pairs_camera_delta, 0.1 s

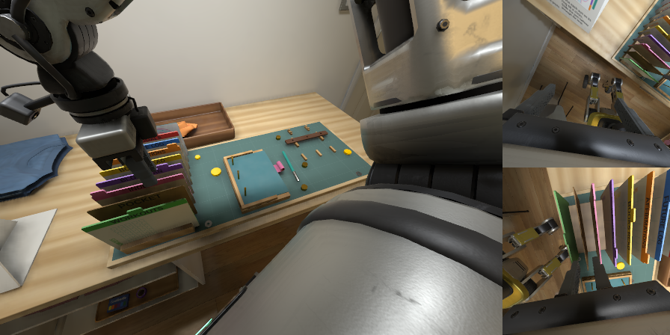R -186 10 303, 0 68 74, -41 -67 62, 24. L -357 80 13, 0 67 74, 75 -49 45, 110. Base. Head -41 48. Camera 427, 0 -68 -74

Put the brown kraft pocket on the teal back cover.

R: position x=-2 y=+15 z=+12 rotation rx=+0.0 ry=+2.4 rz=+3.3 | L: position x=+0 y=+0 z=+0 | base forward=+0 left=+0 turn_left=+0.0
